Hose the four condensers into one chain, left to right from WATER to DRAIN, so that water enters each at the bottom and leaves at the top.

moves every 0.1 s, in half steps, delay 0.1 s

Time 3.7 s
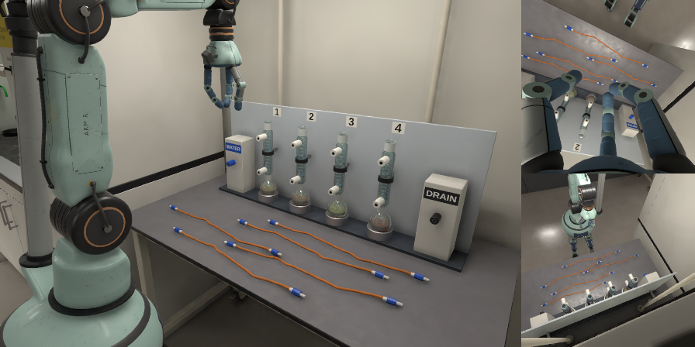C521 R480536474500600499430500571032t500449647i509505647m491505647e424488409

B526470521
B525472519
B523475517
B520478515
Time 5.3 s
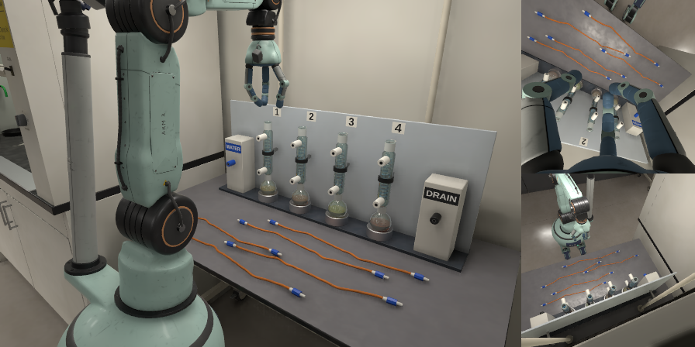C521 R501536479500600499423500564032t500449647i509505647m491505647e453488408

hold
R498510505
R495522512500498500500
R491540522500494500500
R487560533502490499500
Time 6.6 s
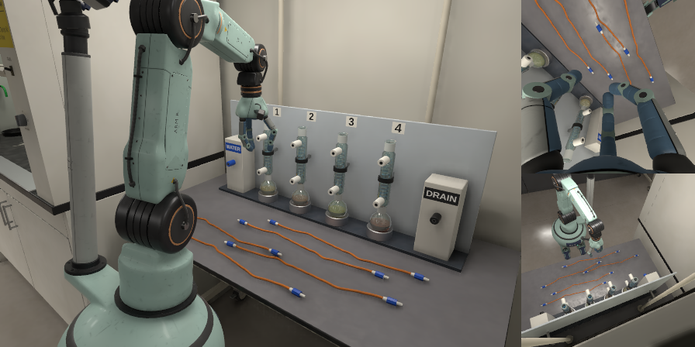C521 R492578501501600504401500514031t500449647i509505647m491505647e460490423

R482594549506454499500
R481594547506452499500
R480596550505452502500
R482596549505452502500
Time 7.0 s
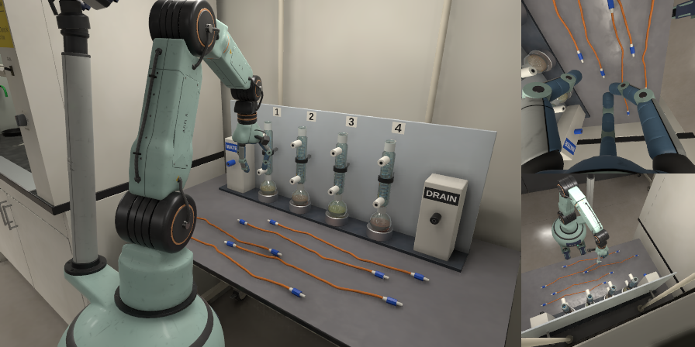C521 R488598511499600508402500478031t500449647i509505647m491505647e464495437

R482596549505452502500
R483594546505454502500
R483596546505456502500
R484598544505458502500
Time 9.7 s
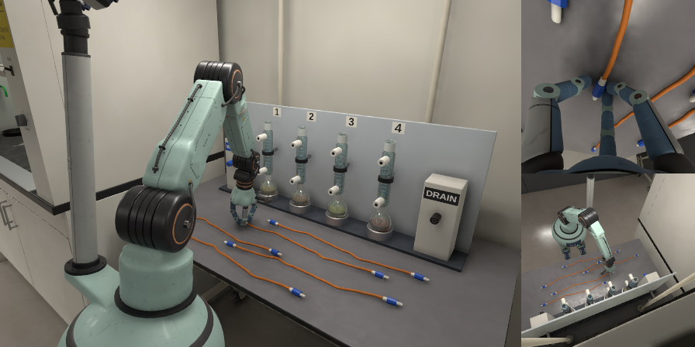C521 R481654530490599510428500431017t500465647i506502648m493502648e474523472

Rt500505500
Rt500505500
Rt500505500
Rt500501499i496499498m504499498
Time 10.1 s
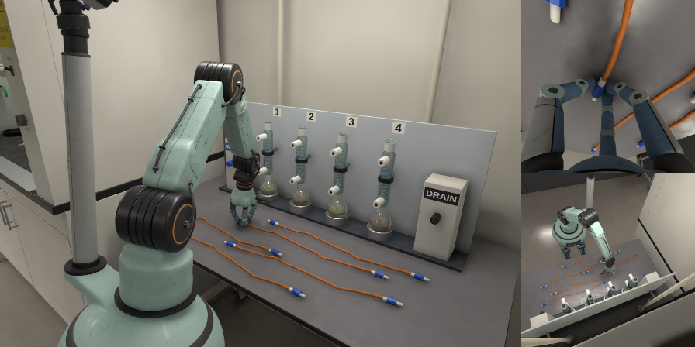C521 R481654530490599510428500431013t500471647i506502648m493502648e474523472

Rt500514494i479490485m521489485
Rt500528486i465481468m535481467
Rt500536478i458478451m542477450
R500498500m542478451
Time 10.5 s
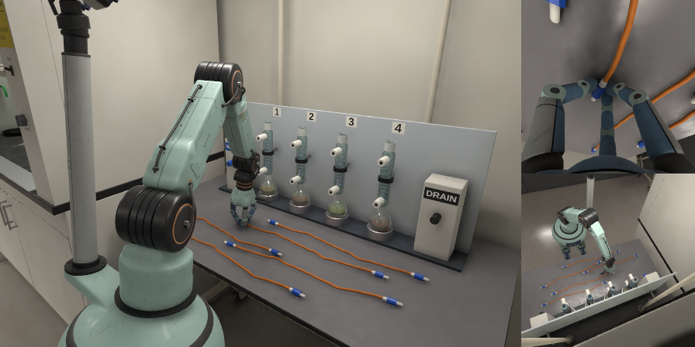C521 R481654530490599510428500431008t500475645i504501646m495501647e474523472

Rt500534479
Rt500533480
hold
R499490503
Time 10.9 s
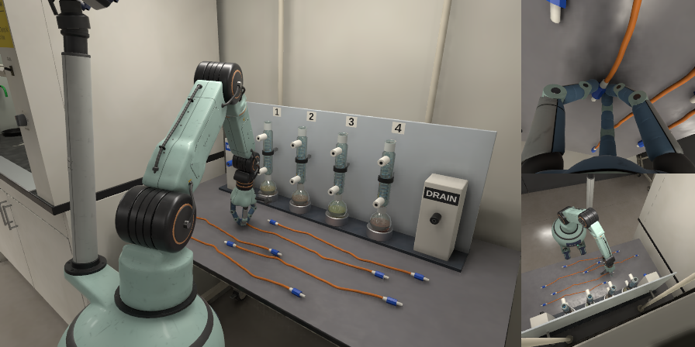C521 R481654530490599510428500431007t500476644i504501646m495501647e474523472

R495478507
R486462521498504501500
R475452535496510502500
R465446551495528507500
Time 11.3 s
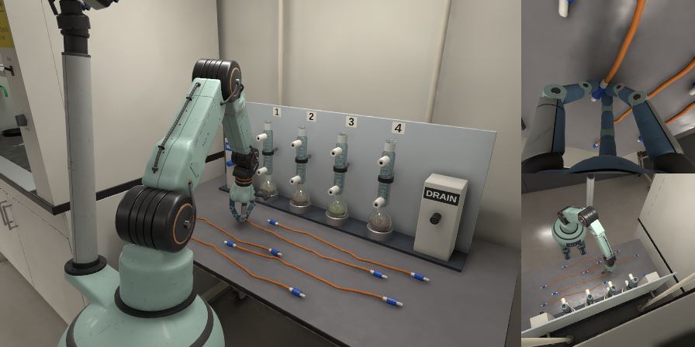C521 R479648533490599510426499433007t500476644i504501646m495501647e471521471

R458446563493546512500
R457450566492558515500
R459456565493562517500
R460460562494564519500
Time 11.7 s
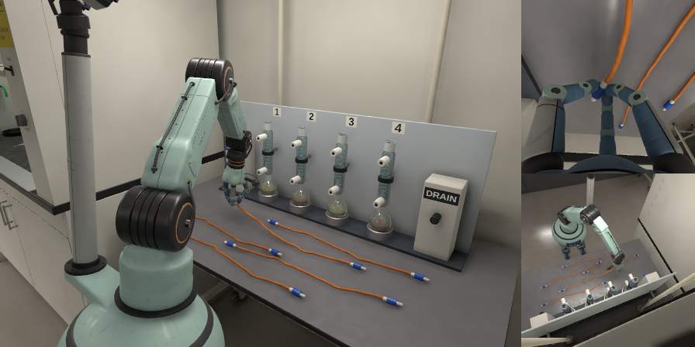C521 R470637546485598509408489463007t500476644i504501646m495501647e467522473

R460462564496564520500
R460462567500564518500
R460464567503562519500
R461464566505562520500
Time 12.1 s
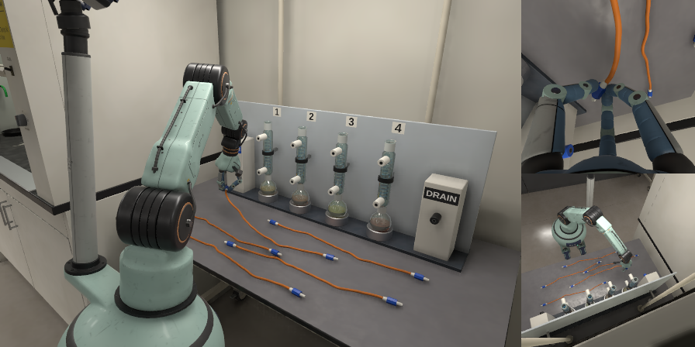C521 R461629560478596516403476510007t500476644i504501646m495501647e464525476

R466466566505564520500
R468468567506562517500
R473472567507556514500
R482476563507540510500
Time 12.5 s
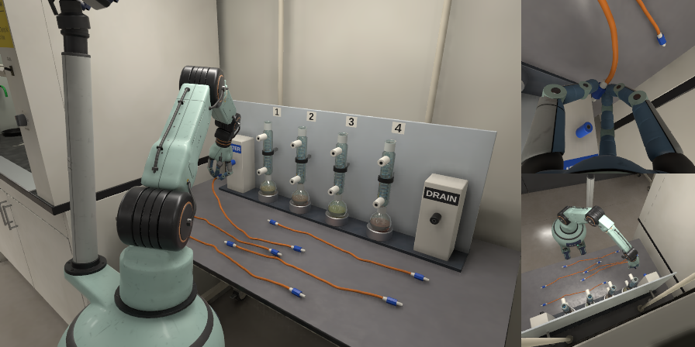C521 R453621575476592530421463550007t500476644i504501646m495501647e461527478

R493480553505522506500
R502488539504510503500
R506494526
R506500513
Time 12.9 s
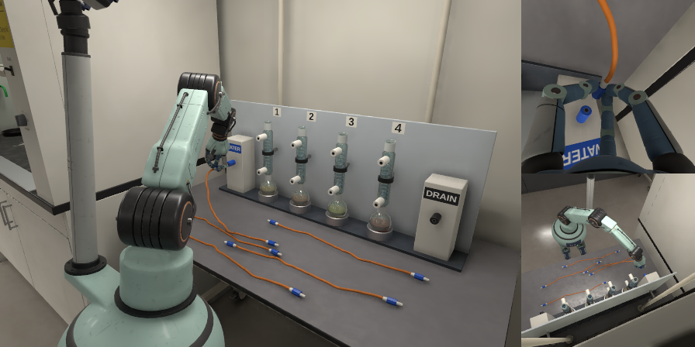C521 R452618586478591536431459560007t500476644i504501646m495501647e460532482

hold
hold
hold
hold
hold
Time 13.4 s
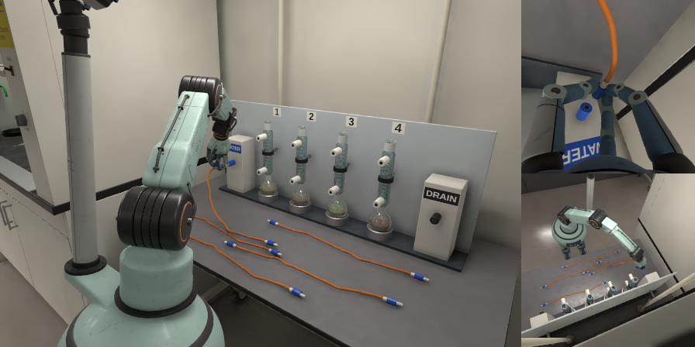C521 R453618587478590537431459560007t500476644i504501646m495501647e460533482

hold
R504500504
R510500511
R517502516
R521502519502498499500
R518502518
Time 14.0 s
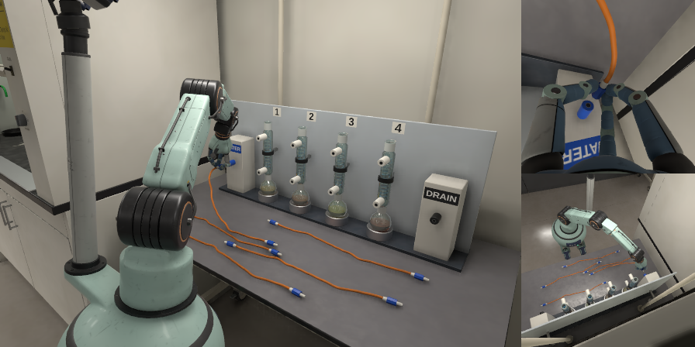C521 R455618589478590537431459560007t500476644i504501646m495501647e461536484

R514502515
R511502513
R507500510
R504498507
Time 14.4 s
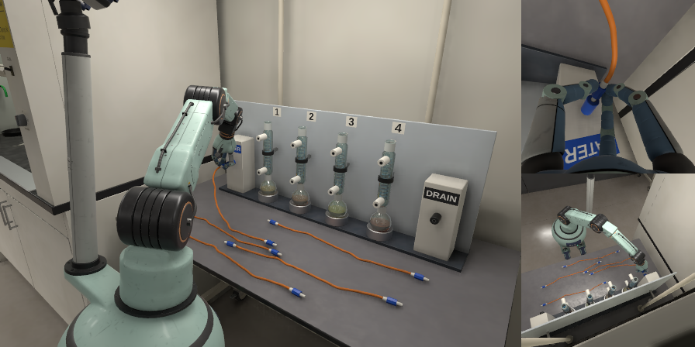C521 R458618593478590537431459559007t500476644i504501646m495501647e462540486

hold
hold
R505500506
R508500512
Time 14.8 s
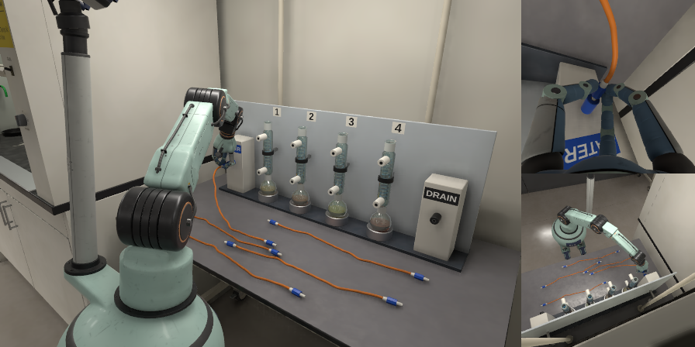C521 R458618593478590537431459559007t500476644i504501646m495501647e462541486

R511498517
R512498519
R514498520
R515498522
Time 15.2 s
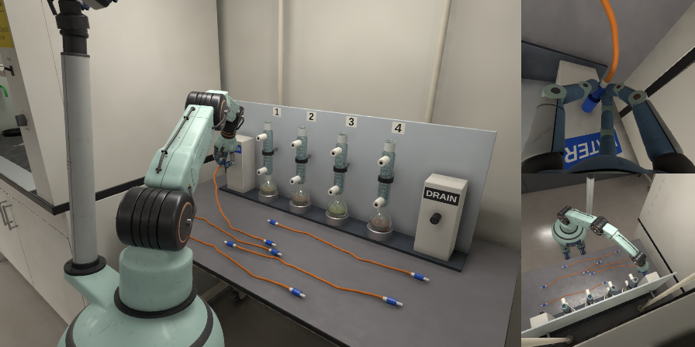C521 R459618594478591536431459560007t500476645i504501646m495501647e462545488

hold
hold
Ri459479452
hold
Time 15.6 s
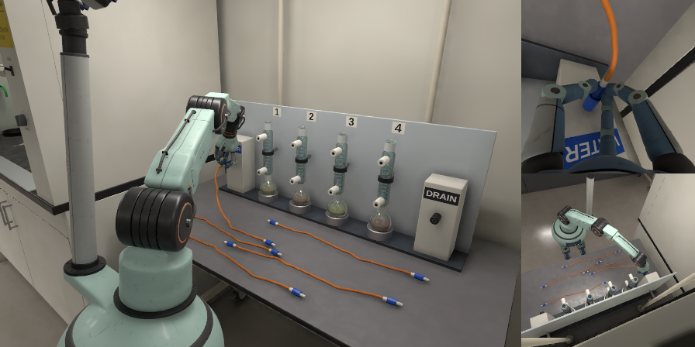C521 R460618595478591536431459560007t500475645i505500646m496500646e463547489

R509498513
R506498508
R504498503
R500500500
R498500496
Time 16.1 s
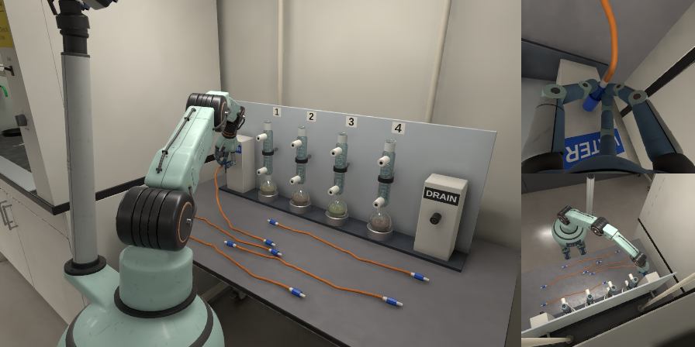C521 R460618595478590537431459560007t500475645i504501646m495501647e463544488

R498500496
hold
hold
Rt500497499i486494489m515493488
Rt500485500i504504501m496504500
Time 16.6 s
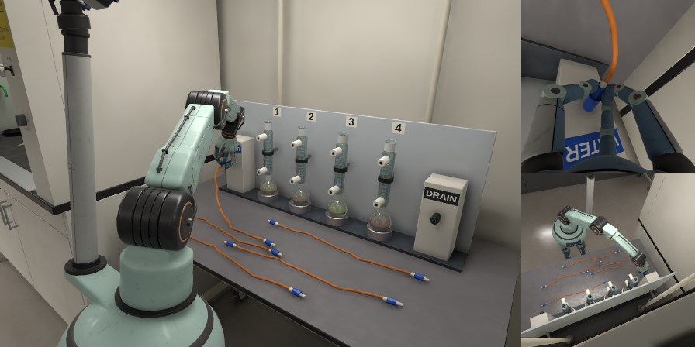C521 R460618595478590537431459559008t500475645i504501646m495501647e462543487

Rt500482499i504504500
Rt500485499
Rt500500501
Rt500507502
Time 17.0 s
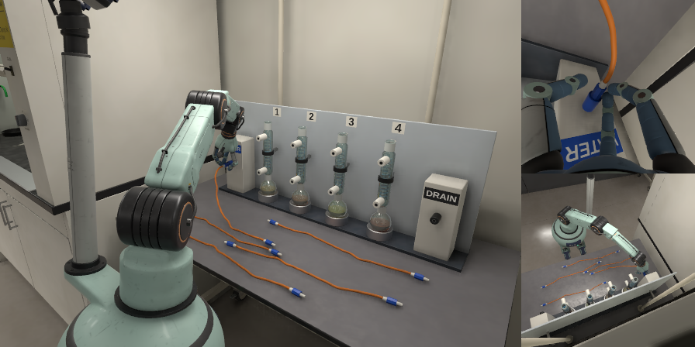C521 R460618594478590537431459559025t500458644i508504646m491505647e462543487

hold
Rt500504501
Rt500502501
hold
hold
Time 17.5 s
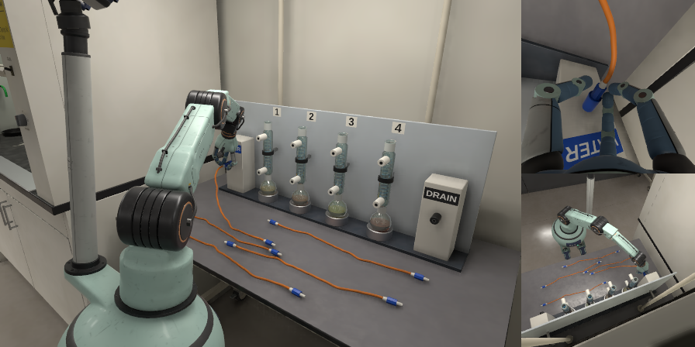C521 R459618595478590537431459559020t500466646i508505646m491505647e462543487

hold
R498492492
R496482482
R493470463
R497466444500502500500
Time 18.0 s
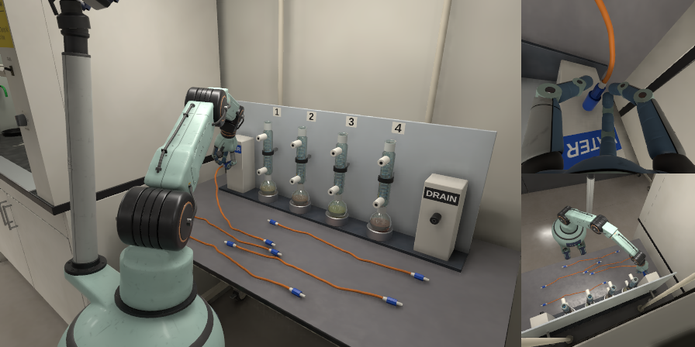C521 R459616592478590537431459559020t500466647i508505646m491505647e462536484

R511474423497508499500
R528490408494518496500
R540506404493530495500
R545518406490542494500
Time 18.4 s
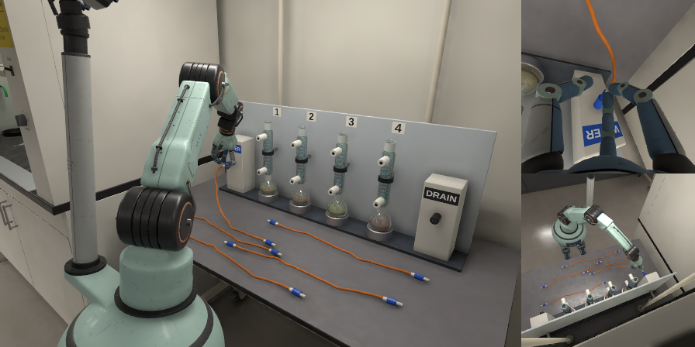C521 R463612574483591538436461566020t500466647i508505646m491505647e463518470

R546524408488552493500
R547526410485556492500
R550528411483556493500
R552532412482558495500
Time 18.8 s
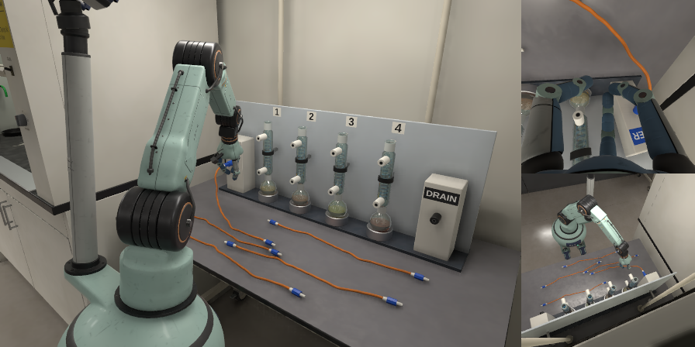C521 R473617554502595532465470589020t500466647i508505646m491505647e463509461

R551532414483556497500
R553534413483558497500
R552534416484558499500
R552536416483556502500
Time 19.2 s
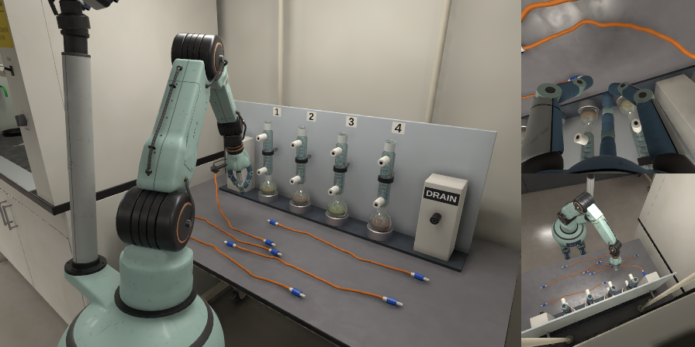C521 R485624535514597518505481598020t500466647i508505646m491505647e465507457

R552538416484556504500
R555540417485556505500
R553542418485554505500
R550542421486550507500
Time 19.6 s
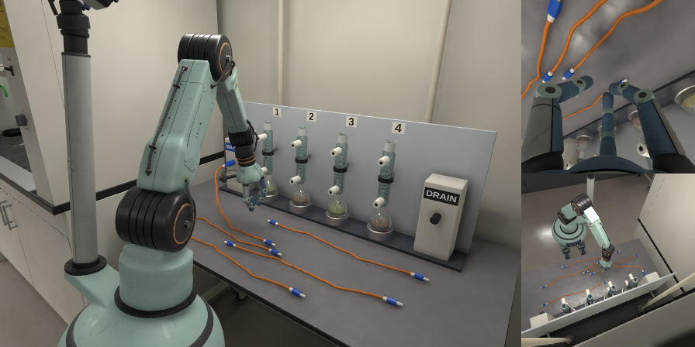C521 R497632516515599500545493589020t500466647i508505646m491505647e471509457

R544542431491536504500
R537540444495520503500
R522532464498510501500
R511522481
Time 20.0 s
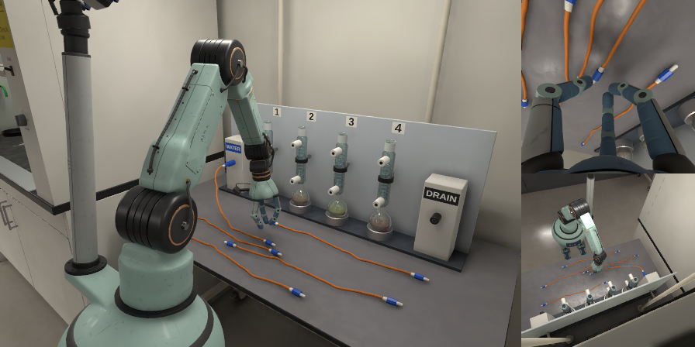C521 R505641501510599491565500576020t500466647i508505646m491505647e477511458

R503512492
hold
hold
hold
